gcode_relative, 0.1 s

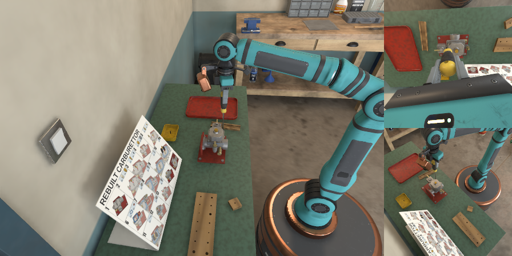R 577 32 288, 0 0 -100, -45 89 0, 31. Camera 338 846 871, 33 -67 -66, -91 -41 -4

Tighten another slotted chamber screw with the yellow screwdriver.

G91 G1 X0.0 Y0.0 Z0.0 A0.0 B0.0 C0.0 S21.7
